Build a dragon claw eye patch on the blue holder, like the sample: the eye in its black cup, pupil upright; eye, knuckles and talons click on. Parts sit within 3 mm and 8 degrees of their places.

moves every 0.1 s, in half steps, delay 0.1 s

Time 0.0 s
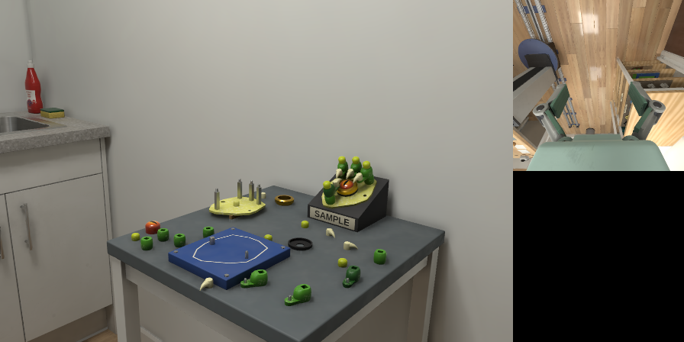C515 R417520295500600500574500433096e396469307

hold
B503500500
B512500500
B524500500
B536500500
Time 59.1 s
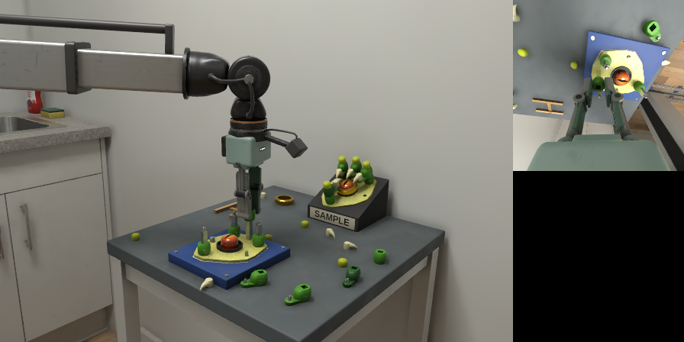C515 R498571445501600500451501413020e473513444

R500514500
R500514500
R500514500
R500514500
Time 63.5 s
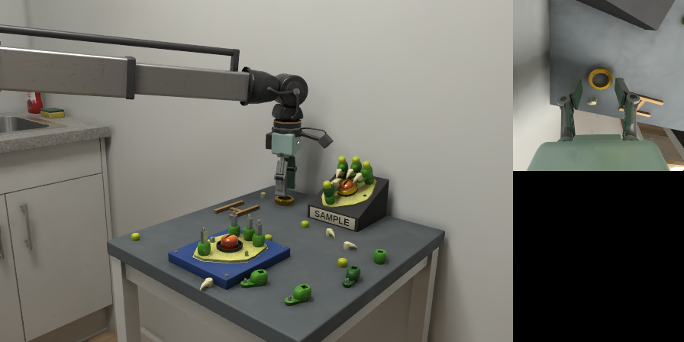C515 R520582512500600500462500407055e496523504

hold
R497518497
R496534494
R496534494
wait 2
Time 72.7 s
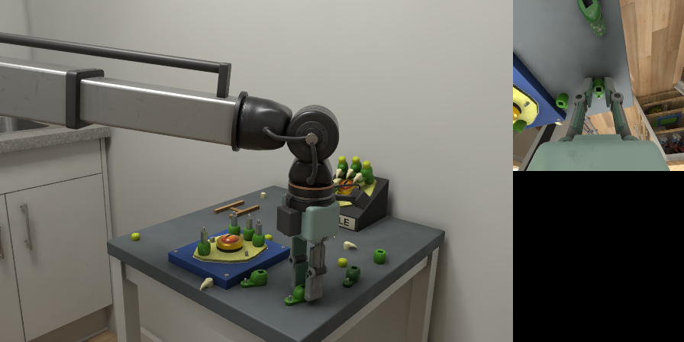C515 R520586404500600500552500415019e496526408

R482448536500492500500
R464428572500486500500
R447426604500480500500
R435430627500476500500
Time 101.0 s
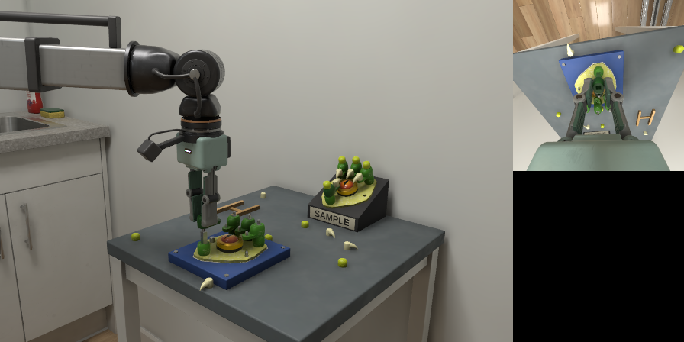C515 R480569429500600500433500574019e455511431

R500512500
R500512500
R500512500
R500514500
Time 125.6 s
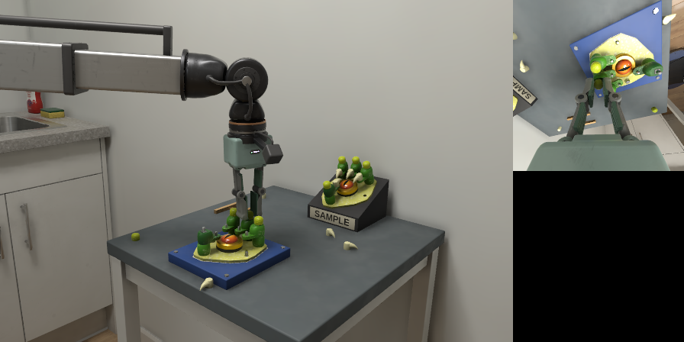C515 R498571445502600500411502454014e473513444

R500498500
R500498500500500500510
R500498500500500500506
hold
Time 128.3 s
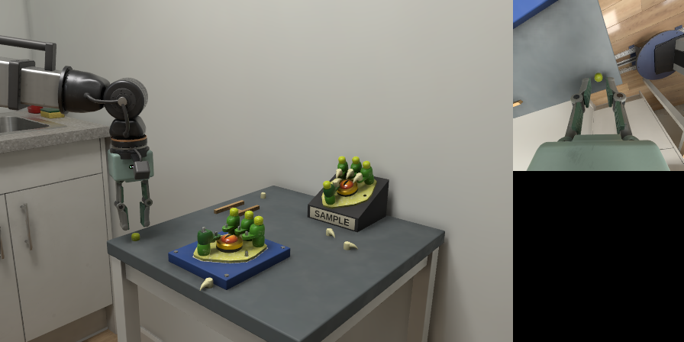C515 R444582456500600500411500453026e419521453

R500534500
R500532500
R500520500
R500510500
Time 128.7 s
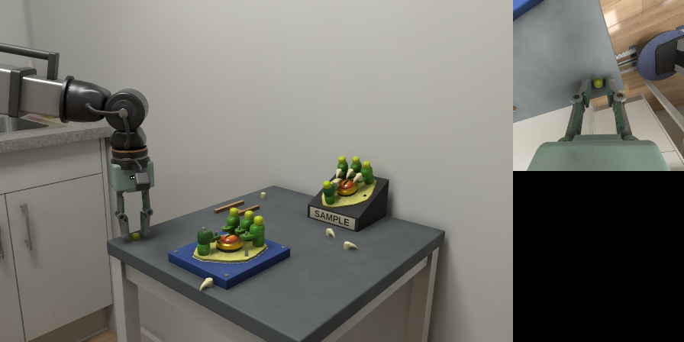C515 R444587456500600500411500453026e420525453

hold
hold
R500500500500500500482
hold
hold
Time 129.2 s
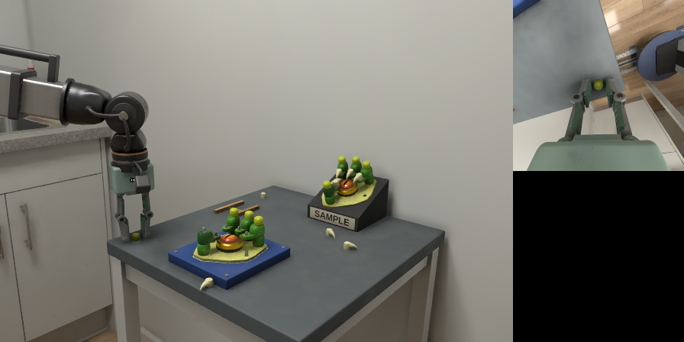C515 R444587456500600500411500453020e420526453

hold
hold
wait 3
R513478490
R531456476
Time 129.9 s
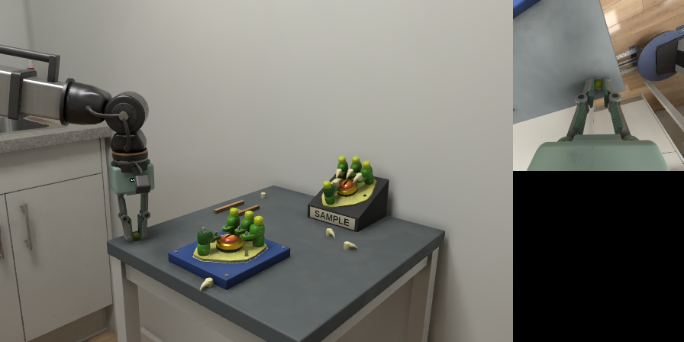C515 R444587456500600500411500453014e420525453

R563438454
R591432432
R611434419
R616438412
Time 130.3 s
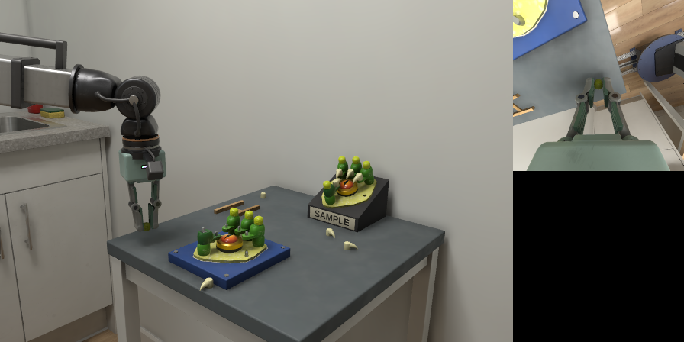C515 R455577448500600501411501453014e433516445

R612446415
R603456422
R580478439
R556496455
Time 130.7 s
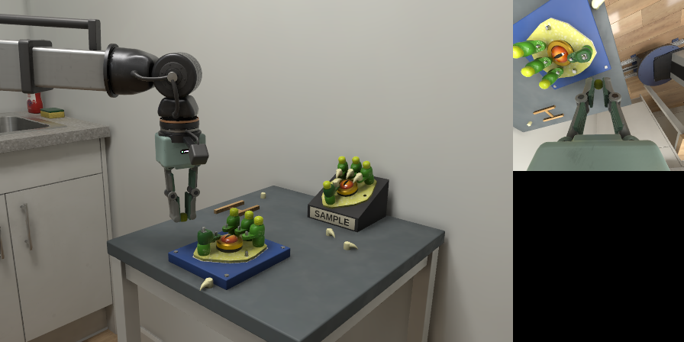C515 R474568434500600501411500453014e451510433

R531504476
hold
R503502497
hold
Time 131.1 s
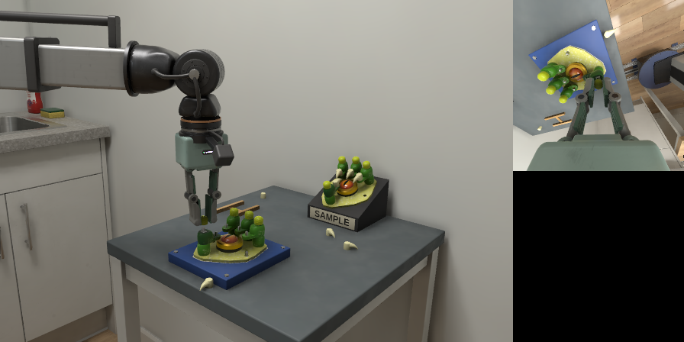C515 R480568429500600500411500453014e455510431

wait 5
R500502500
R500506500
R500510500501500498500
R500512500
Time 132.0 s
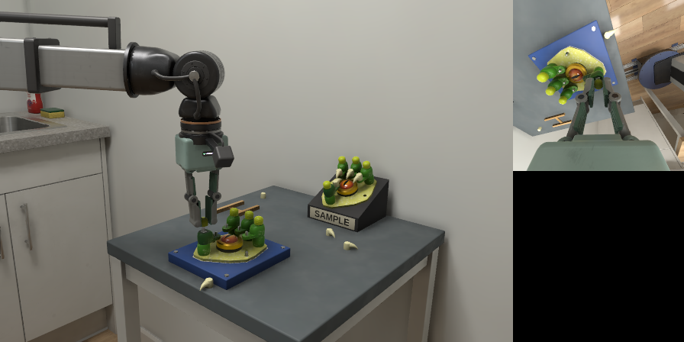C515 R480569429500600500411501453014e454511431

R500510500
hold
hold
hold
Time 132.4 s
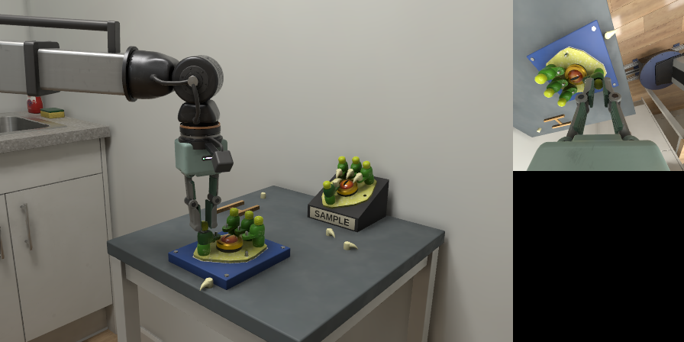C515 R480570429501600501411501453014e454512431

R500506500
R500512500
R500516500
R500518500
R500522500
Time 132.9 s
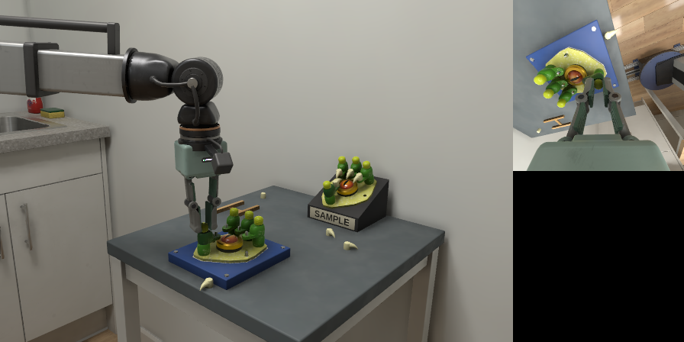C515 R480571429502600501412502453014e454513431

R500528500
hold
hold
hold
R500512500
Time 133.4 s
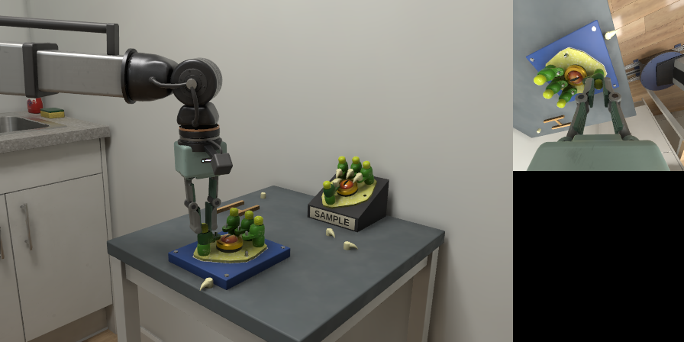C515 R480571429502600501412502453014e454513431

R500502500
R500498500
R500498500502500501510
R500498500500500500506
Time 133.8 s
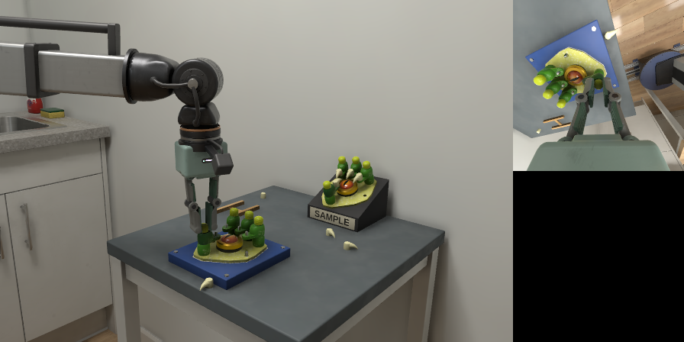C515 R480571429501600501412501453014e454513431

hold
hold
R500496500
R506472500499498502500
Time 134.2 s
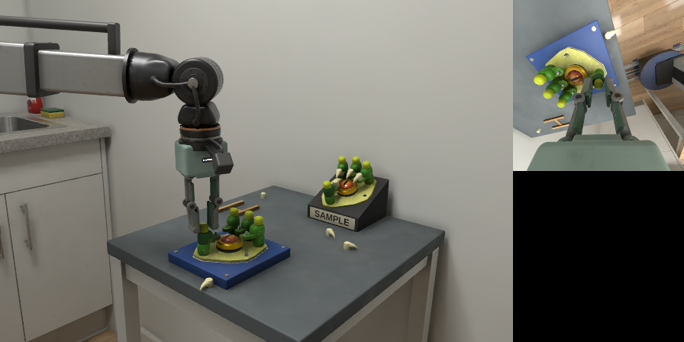C515 R480571429501600501412501453020e454513431

R518450505499494502500
R560452517499480502500
R602474529499466502500
R636502538500454500500
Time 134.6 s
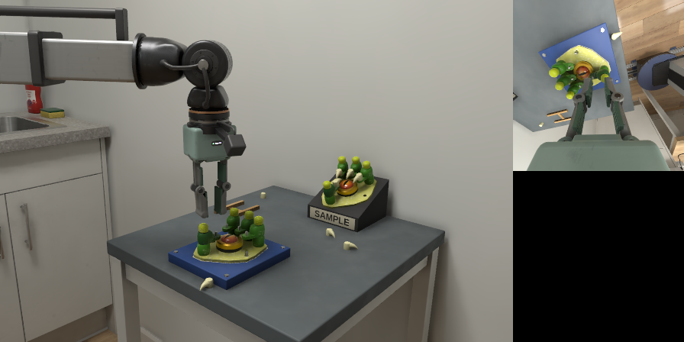C515 R488564431500600500416500445020e463507433

R649520543500450500503
R649530543500450500500
R650534543500450500500
R650536543500450500500
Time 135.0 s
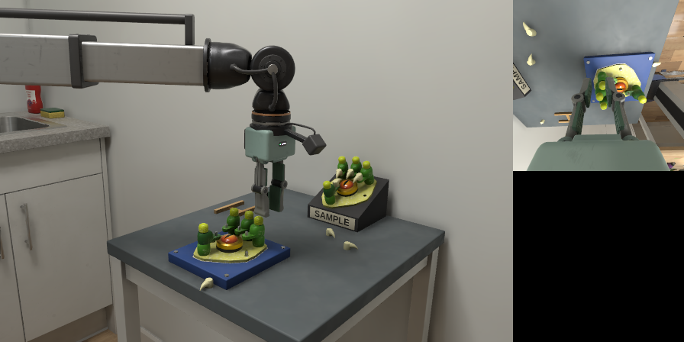C515 R514568439500600500436500423023e489510439

R647538542501450498500
R637542538501454498500
R619546536501458498500
R586548527500470500500
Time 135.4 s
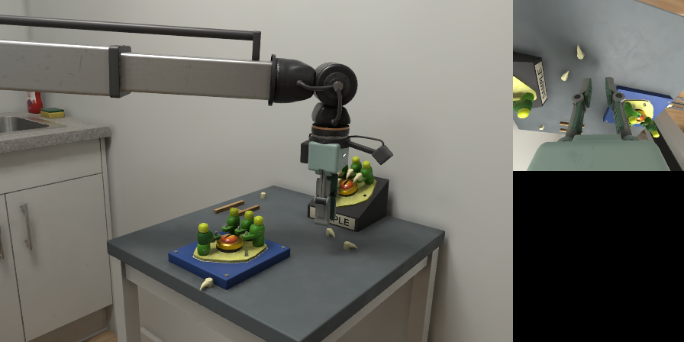C515 R538575445500600500461500408023e513517445

R554546517500482500500
R526532506
R510516502
hold
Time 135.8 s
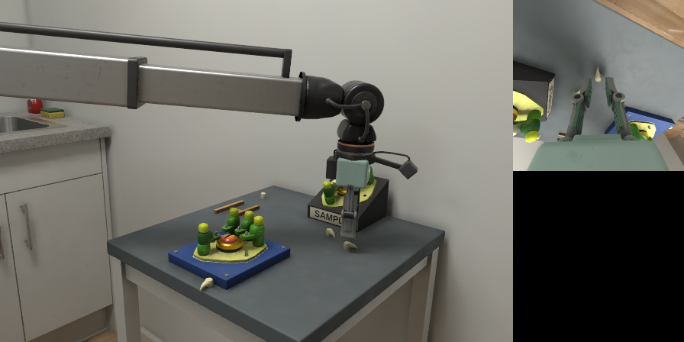C515 R545581447499600500468500405023e520522447

hold
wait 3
R500512500500498500500
R500524500
R500532500
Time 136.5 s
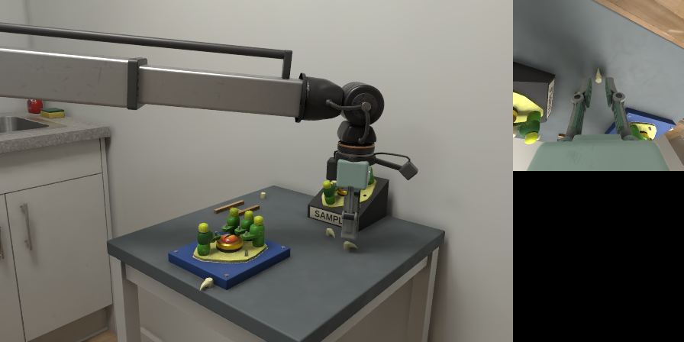C515 R545582447500600500468500405023e520524447

R500530500
R500520500
hold
hold
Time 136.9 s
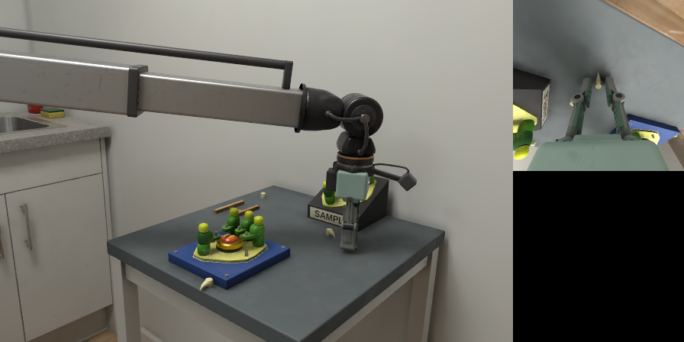C515 R545587448500600500469500405023e520527447

R500500500500500500477
hold
hold
hold
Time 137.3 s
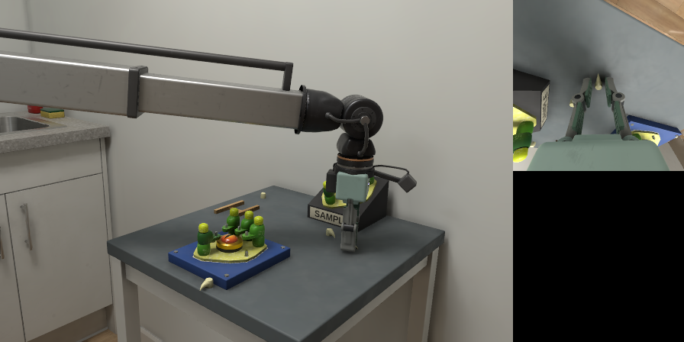C515 R545587448500600500469500405012e520527447

hold
hold
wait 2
R491474496500496500500
R476446495500488500500
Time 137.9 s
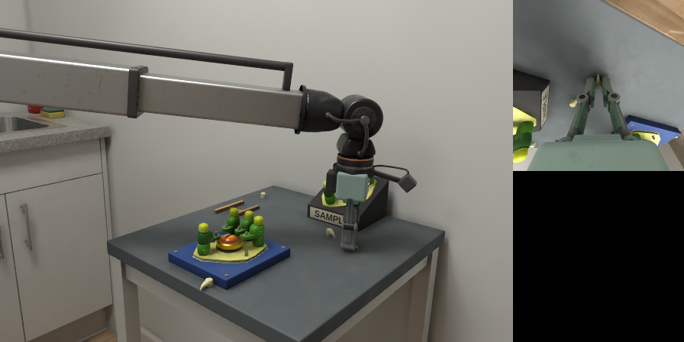C515 R545586447500600500469500405012e520526447

R443424486500472500500
R407422479500454500500
R380434473500440500500
R365446471500434500500
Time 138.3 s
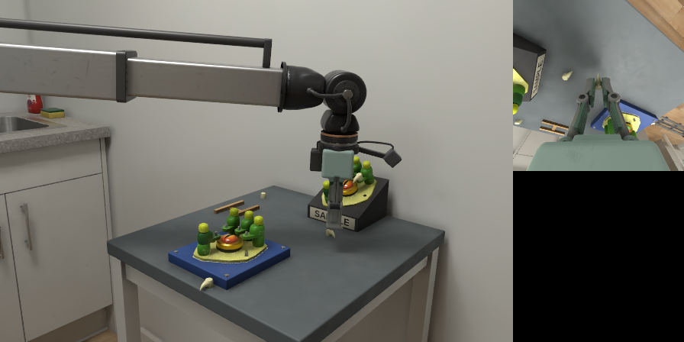C515 R531573444500600500492500400012e506515444

R362454470500430500500
R360456469500430500500
R360460469500430500500
R362466470500430500500
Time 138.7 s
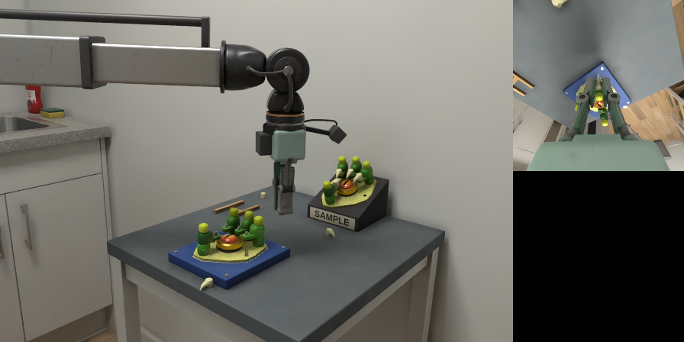C515 R507565439500600500533500406012e482508439

R372484472499434502500
R387508475499442502500
R423532483499460502500
R457544490500478500500
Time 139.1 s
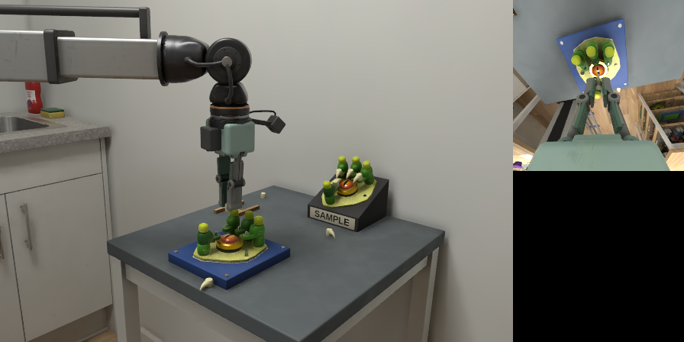C515 R487565435500600500563500423012e462508436

R482534495
hold
hold
hold
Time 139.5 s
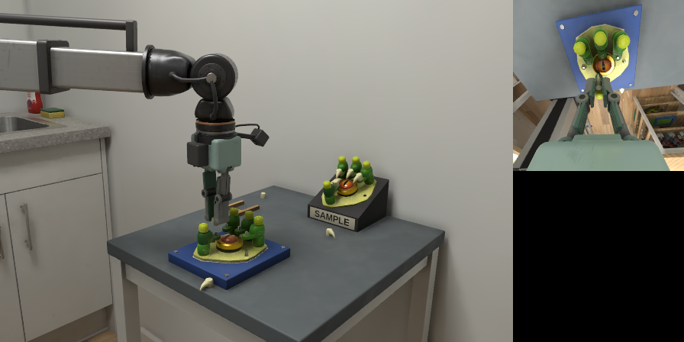C515 R485570434500600500566500425012e460512435

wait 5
R500502500
R501506498502500501500
R501510498
R501510498
R500512500
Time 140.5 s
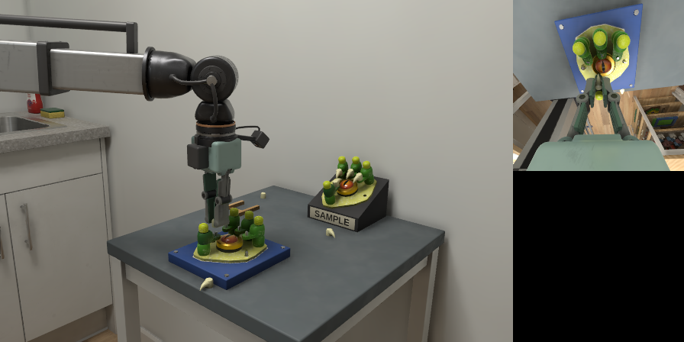C515 R485571434500600501566501425012e460513435

R500512500
R500512500
R500512500
R500510500
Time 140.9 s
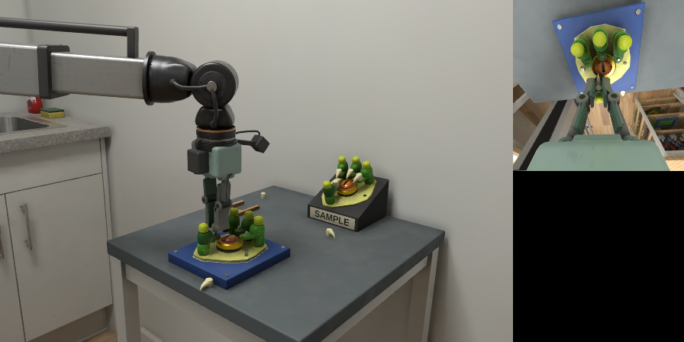C515 R485573434500600501566501425012e460514435

hold
hold
hold
R500504500
R500510500
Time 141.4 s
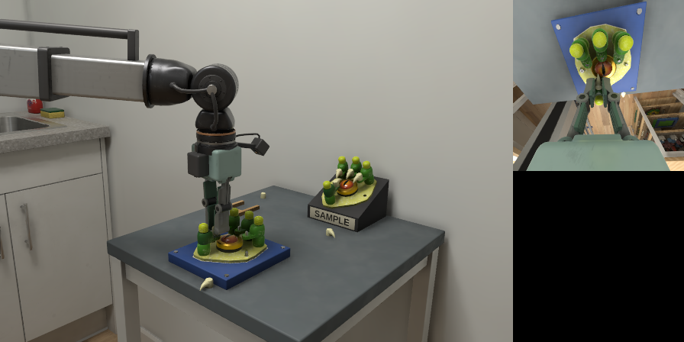C515 R485574434500600501566501425012e460515435

R500512500
R500514500
R500518500
R500520500503500499500
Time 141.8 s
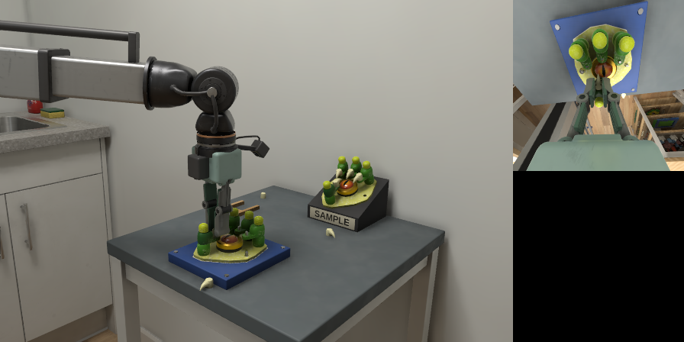C515 R485575434500600501566501425012e460516435

R500524500
R500526500
R500526500
hold
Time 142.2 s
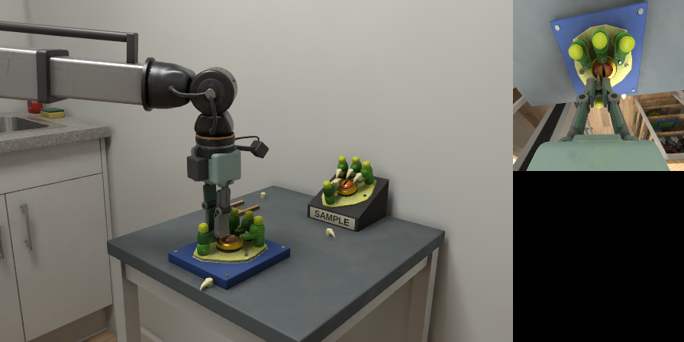C515 R485575434501600502566501425012e460517434

hold
R500528500499500502500
R500530500
R500532500
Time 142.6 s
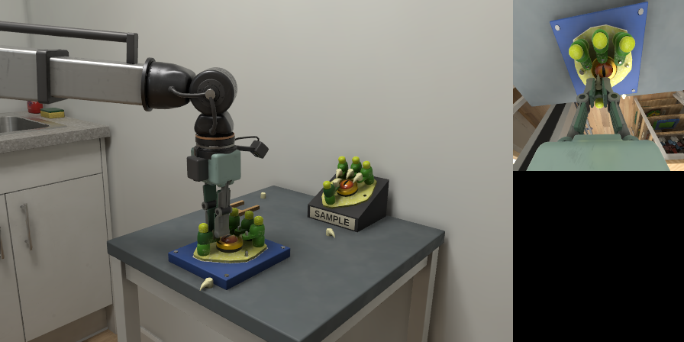C515 R485575434501600501566501425012e460517434

hold
hold
R500514500
R500500500
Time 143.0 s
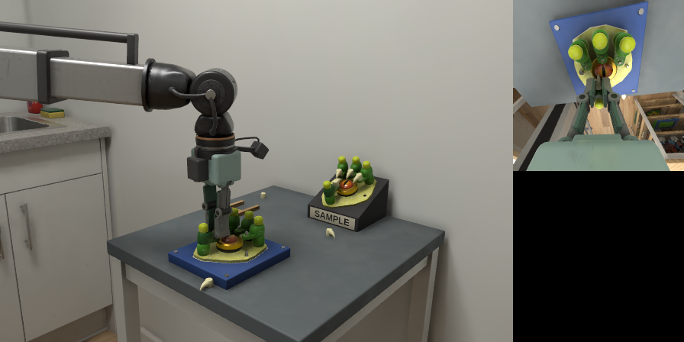C515 R485575434501600501566501425012e460517435

R500498500
R498498499500500500510
R498498499500500500505
hold
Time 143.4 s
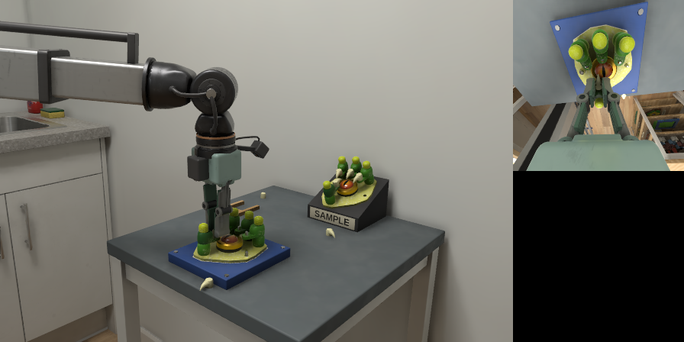C515 R485575434501600502566501425015e460516434

R500500500
hold
hold
R500494500
R500466496497500501500
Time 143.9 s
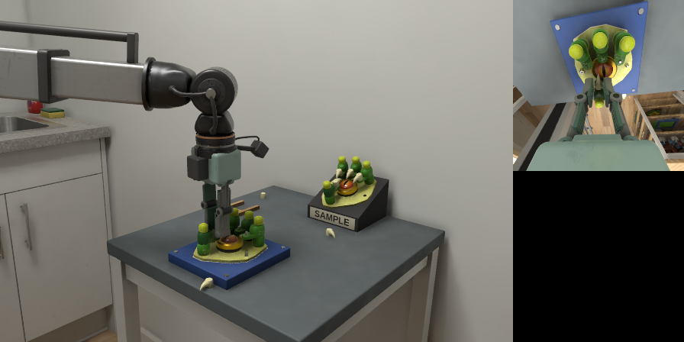C515 R485575434500600502566501425017e460516434

R499440487497496501504
R494444444497488501500
R489472401498478499507
R486526381500474500500
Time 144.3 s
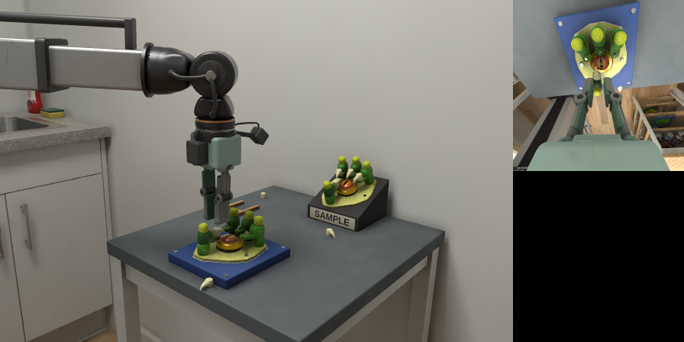C515 R484567429500600500569500428021e459509428

R486568392500474500500
R492584428500482500500
R496576460
R498548484
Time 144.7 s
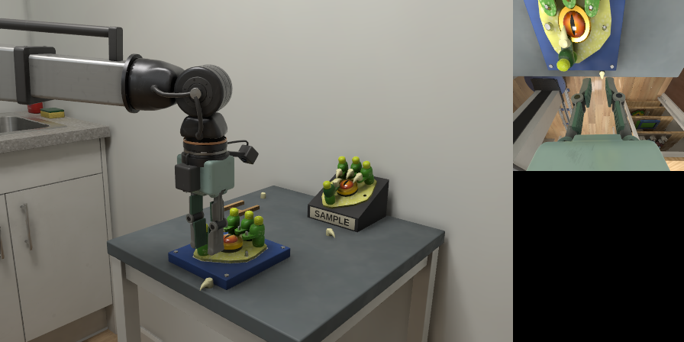C515 R482577412500600501578500438024e458519416

hold
hold
hold
hold
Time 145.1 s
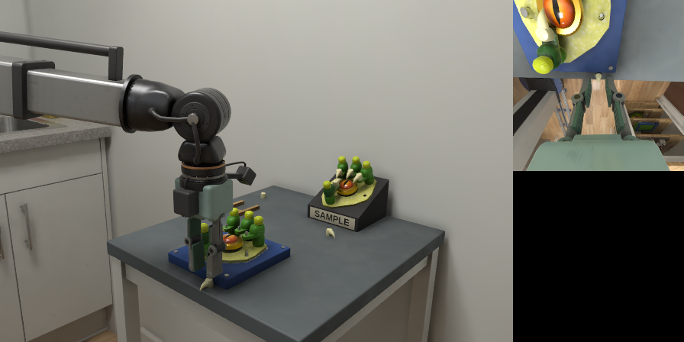C515 R482581411500600500579500438024e458521415

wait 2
R500514500500500500495
R500526500
R500532500
R502530501
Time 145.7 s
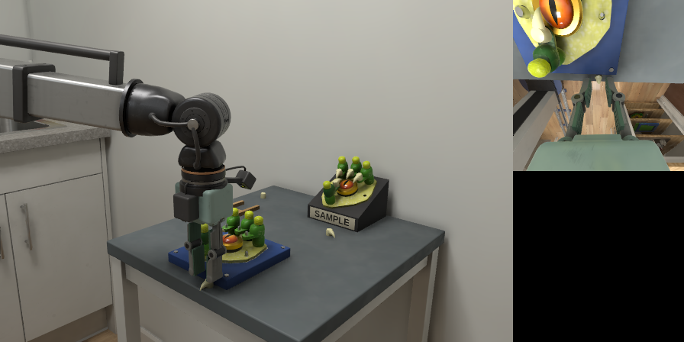C515 R482584411500600500579500438019e458524415

R500520500
hold
hold
R500500500500500500481
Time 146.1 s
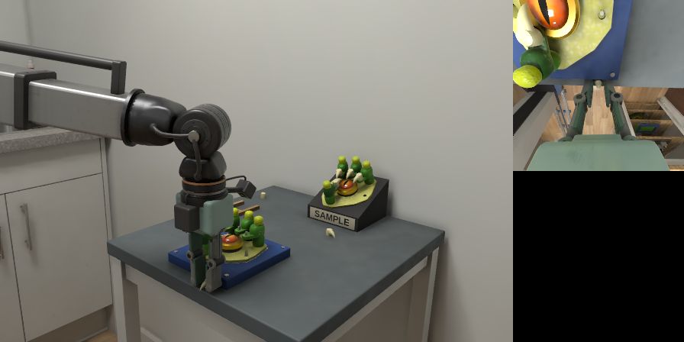C515 R482587411500600500579500438019e458526415

hold
hold
hold
hold
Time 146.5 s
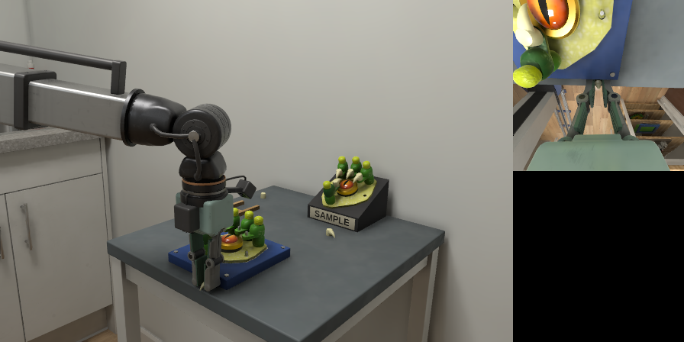C515 R482587411500600500579500438012e458526415

hold
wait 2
R500468500
R503436510500502500500
R518414548500504500500
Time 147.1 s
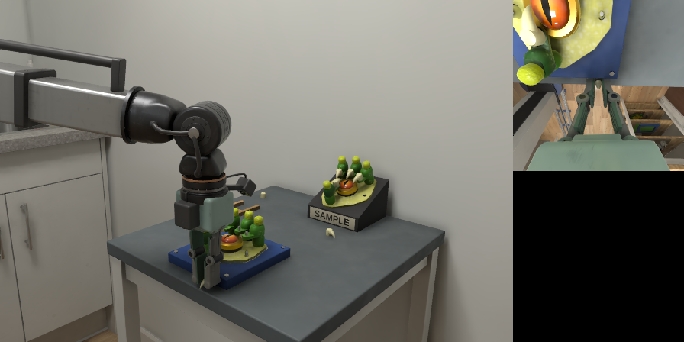C515 R482582411500600500578500438012e458522415

R534414590500508500500
R548430619500508500500
R550450627500510500500
R541480604
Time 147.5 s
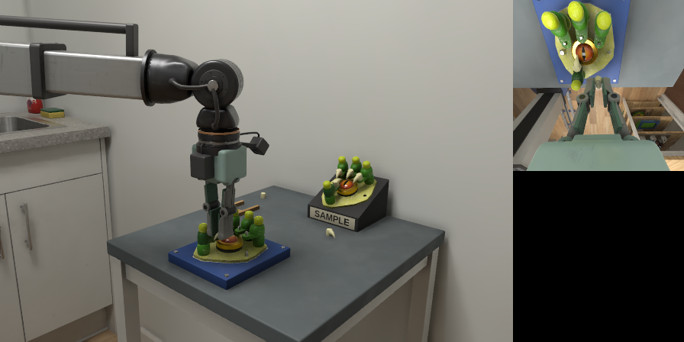C515 R489569429500600500575500434012e464511431

R529500575500506500500
R516508543
hold
hold
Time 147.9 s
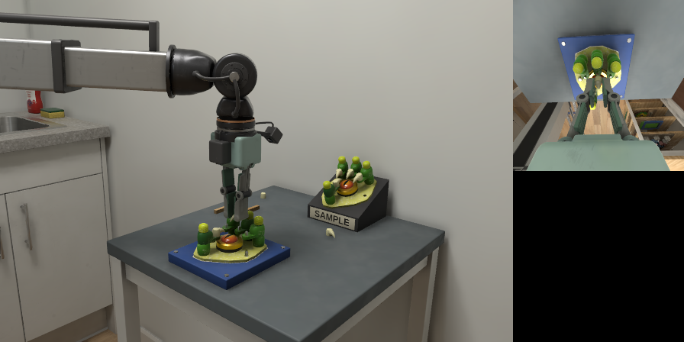C515 R493570439500600499574500432012e468512439

hold
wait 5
R500502500
R500506500
R500510500
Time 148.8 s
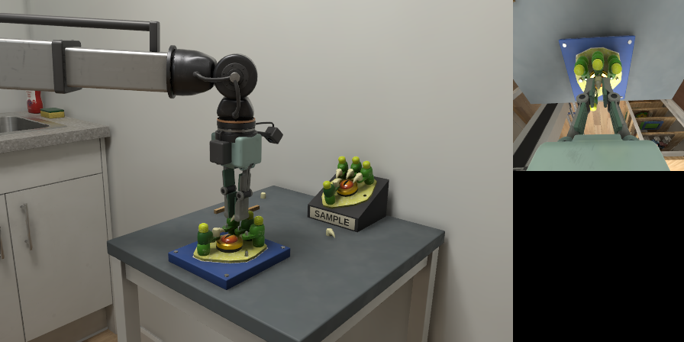C515 R493570439500600500574500432012e468512439

R500512500
R500512500
R500512500
R500512500
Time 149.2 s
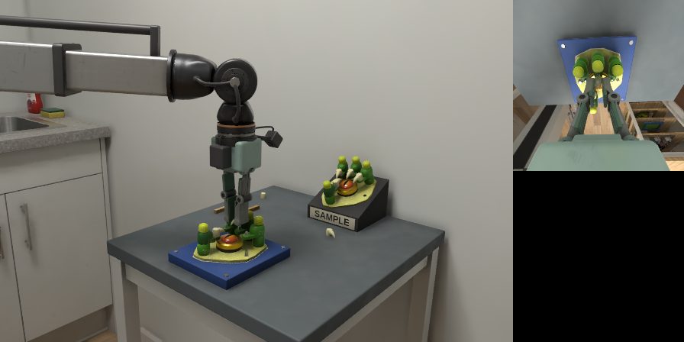C515 R493572439500600500574500432012e468514439

R500512500
R500510500
hold
hold
